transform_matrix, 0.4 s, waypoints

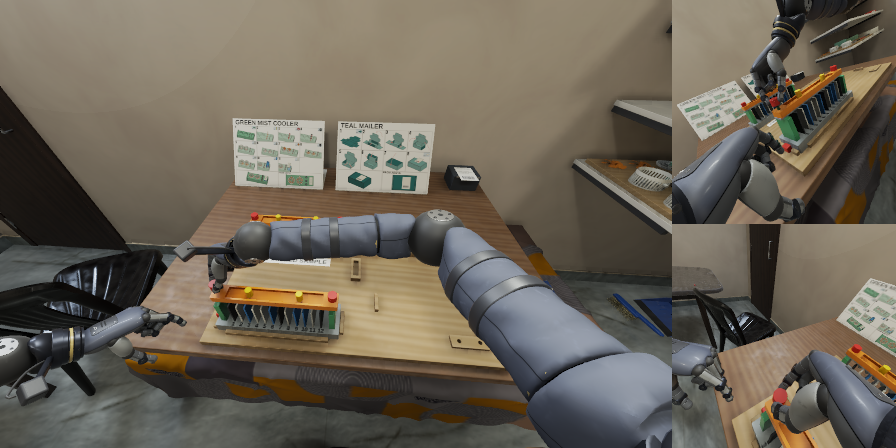R 511 202 962, -17 40 -90, 92 39 0, 8, tips 15 30 124, 16 61 125, 6 45 63, -10 42 56, -22 42 51. L 436 316 882, 2 -43 -90, -69 65 -32, 47, tips 15 -4 124, 15 -88 126, 6 -43 74, -10 -40 66, -22 -39 59. Base. Head -10 41. Camera 133 -14 1436, 74 -13 -66, -18 -98 0
right matrix: -0.352 0.921 -0.166 0.511 0.828 0.389 0.403 0.202 0.436 0.004 -0.900 0.962; gripper: 0.008; thumb: 0.015 0.030 0.124; index: 0.016 0.061 0.125; middle: 0.006 0.045 0.063; ring: -0.010 0.042 0.056; little: -0.022 0.042 0.051
left matrix: -0.726 -0.687 0.021 0.436 -0.628 0.650 -0.428 0.316 0.281 -0.325 -0.903 0.882; gripper: 0.047; thumb: 0.015 -0.004 0.124; index: 0.015 -0.088 0.126; middle: 0.006 -0.043 0.074; ring: -0.010 -0.040 0.066; little: -0.022 -0.039 0.059
base: 0.000 0.000 0.000
head: -0.178 0.721

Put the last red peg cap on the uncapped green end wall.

right matrix: -0.352 0.921 -0.166 0.512 0.828 0.389 0.403 0.202 0.436 0.004 -0.900 0.956; gripper: 0.000; thumb: 0.017 0.047 0.118; index: 0.018 0.045 0.119
left matrix: -0.726 -0.687 0.021 0.436 -0.628 0.650 -0.428 0.315 0.280 -0.324 -0.903 0.882; index: 0.015 -0.089 0.125; middle: 0.006 -0.044 0.073; little: -0.021 -0.039 0.059
